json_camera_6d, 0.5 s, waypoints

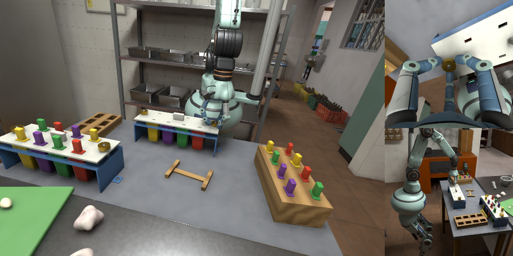R 83 -21 655, -8 89 45, -39 -44 81, 31, tips 0 -24 146, 22 9 146, -18 13 146. Base. Camera 383, 8 -89 -45
{"arm": {"position": [0.083, -0.021, 0.655], "rotation": [-0.918, 0.113, -0.380, -0.389, -0.441, 0.809], "gripper": 0.031, "thumb": [0.000, -0.024, 0.146], "index": [0.022, 0.009, 0.146], "middle": [-0.018, 0.013, 0.146]}, "base": [0.000, 0.000, 0.000]}

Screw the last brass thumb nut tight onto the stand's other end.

{"arm": {"position": [0.083, -0.021, 0.655], "rotation": [-0.290, 0.415, -0.863, -0.954, -0.197, 0.226], "gripper": 0.028, "thumb": [0.000, -0.022, 0.147], "index": [0.019, 0.011, 0.146], "middle": [-0.019, 0.011, 0.147]}, "base": [0.000, 0.000, 0.000]}
